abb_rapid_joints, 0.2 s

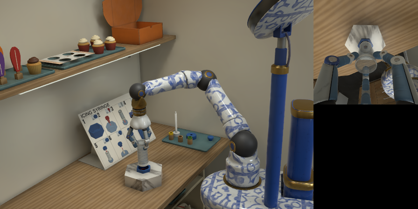R joints 53 52 91 98 -52 87 -151, 502 9 183, -1 -2 -100, -97 -25 1, 41, tips 0 -28 145, 25 14 146, -25 14 146. Torso joints 526. Camera -40 1457 940, 29 -89 -35, -96 -29 -4
MoveAbsJ [53.1,51.8,90.9,97.6,-52.4,86.8,-151.1], vmax, fine, tool0;
g_MoveTo 40.8;
Set_thumb [0.0,-27.9,145.5];
Set_index [25.1,14.3,146.0];
Set_middle [-24.6,14.4,146.1];
Set_torso [525.8];

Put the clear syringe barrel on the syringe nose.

MoveAbsJ [52.4,51.9,90.1,98.2,-53.0,86.0,-150.4], vmax, fine, tool0;
g_MoveTo 26.0;
Set_thumb [0.0,-6.0,135.7];
Set_index [-3.7,-2.7,129.9];
Set_middle [4.2,-1.0,130.1];
